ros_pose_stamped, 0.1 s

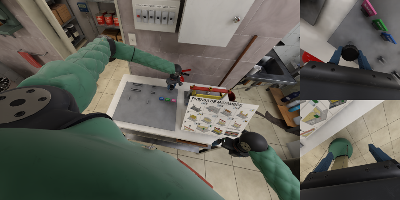R 412 -305 162, 0 0 -100, 0 -100 0, 110. L 766 162 76, -1 0 -100, -74 67 0, 47. Base. Head 29 57. Camera 124 31 854, 47 26 -85, 48 -88 0
right_pose: {position: {x: 0.4115, y: -0.3048, z: 0.1616}, orientation: {x: -1.000, y: 0.000, z: 0.001, w: 0.000}}
right_gripper: {position: 0.1100}
left_pose: {position: {x: 0.7658, y: 0.1624, z: 0.0760}, orientation: {x: 0.404, y: -0.915, z: -0.001, w: 0.003}}
left_gripper: {position: 0.0465}
base: {forward: 0.0000, left: 0.0000, turn_left: 0.000}
head: {pan: 0.499, tilt: 1.001}

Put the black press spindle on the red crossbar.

right_pose: {position: {x: 0.4114, y: -0.3049, z: 0.1616}, orientation: {x: -1.000, y: 0.000, z: 0.001, w: -0.001}}
left_pose: {position: {x: 0.7662, y: 0.1630, z: 0.0995}, orientation: {x: 0.404, y: -0.915, z: -0.001, w: 0.002}}
left_gripper: {position: 0.0367}
base: {forward: 0.0000, left: -0.0001, turn_left: 0.000}
